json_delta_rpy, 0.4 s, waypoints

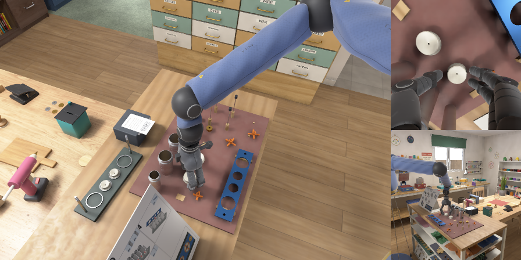R 700 -159 39, 1 1 -100, -91 41 0, 58, tips 0 -41 177, 15 40 178, -15 40 178. Base. Camera 366 212 909, 41 -49 -77, -75 -66 2

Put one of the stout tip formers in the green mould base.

{"arm": {"position": {"x": -0.5, "y": -0.7, "z": 0.2}, "grip": 0.26, "thumb": {"thumb_x": 0.0, "thumb_y": 12.0, "thumb_z": 0.0}, "index": {"index_x": 0.0, "index_y": -12.0, "index_z": 0.0}, "middle": {"middle_x": 0.0, "middle_y": -12.0, "middle_z": 0.0}}, "base": {"forward": 0.0, "left": 0.2, "turn_left": 0.0}}
